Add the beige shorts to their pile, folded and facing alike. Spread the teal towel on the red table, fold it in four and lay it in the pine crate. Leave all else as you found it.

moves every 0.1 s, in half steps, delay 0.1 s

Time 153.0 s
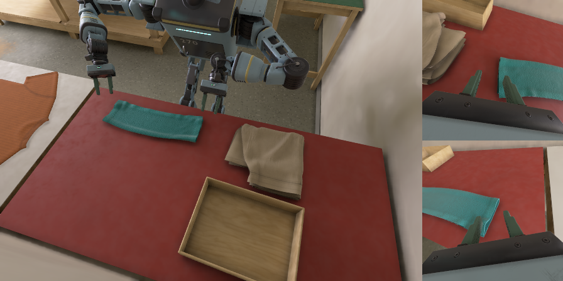C558 R371689431516557419403496478050e340646548 L495686401479561424404500527051e580648421

R492488494517474501500 L526474490519500493500
R494490493517470501500 L530474487521500492500
R497494492517466501500 L534474487523498493500e537466521
R500496491512464503500 L536476483525498494500
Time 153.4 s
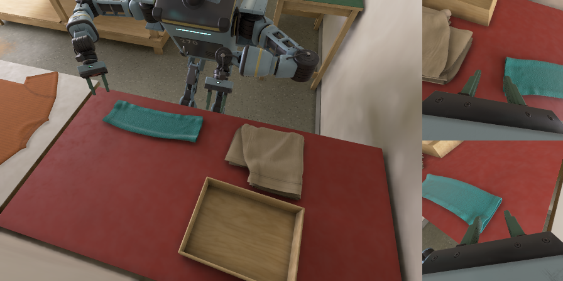C558 R369687429531566432410499457050e339646543 L502680398482573434404501527051e588642425

R501500492507464503500 L538476480526500492500
R501500492503464503500 L542478475526500492500
R501502492503462503500 L544480470526500492503
R501504492503462503500e497498457 L545480463525500494500
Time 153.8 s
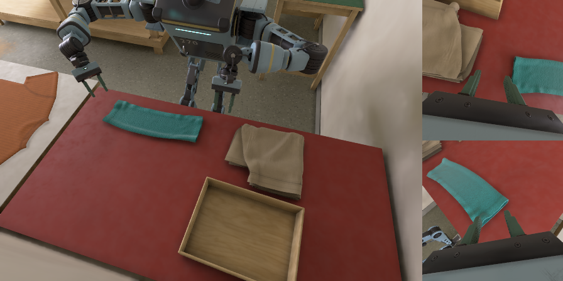C558 R369686428547570446425499434050e339648534 L511676393486585449404501527052e594638429

R502506490503464503500e500502452 L549480459525500494500
R505506489503464503500e502508448 L552480453526500492500
R506510492503464503500e502506446 L553482450526498492500
R507510490503464503500e505506445 L554484448524498491500
